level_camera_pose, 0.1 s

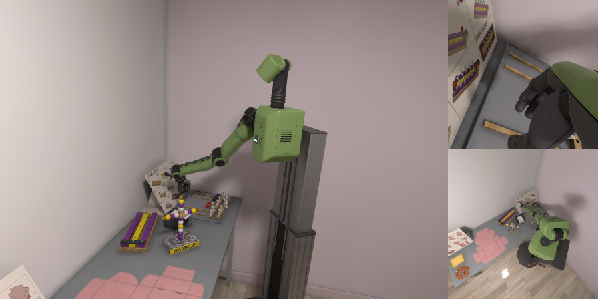R -229 776 1666, -1 100 1, 41 0 91, 32, tips 15 24 125, 24 70 125, 6 71 125, -10 40 65. Base. Camera 895, 2 26 96, 100 -6 0
R443694666499600501541500591032t500500500i500500500m500500500r500500500 B500500500

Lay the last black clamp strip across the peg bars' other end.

Rt499500500 B499500489
